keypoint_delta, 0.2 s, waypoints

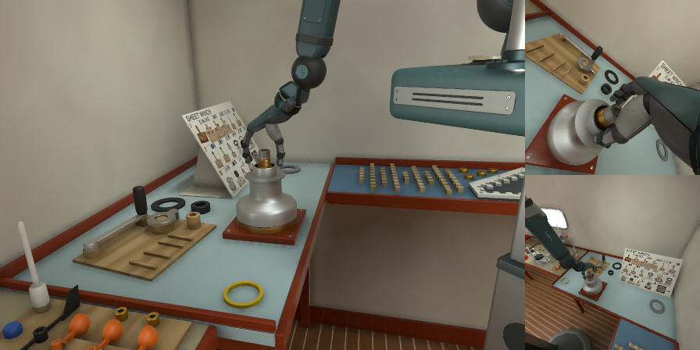R -6 227 851, 0 100 0, -87 0 50, 73, tips 15 4 124, 21 90 125, 5 93 125. Base. Camera 408, -1 30 95, 100 4 0

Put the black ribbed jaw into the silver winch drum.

R492465504521499487481501510t500483498i500518498m499514498 B500500500
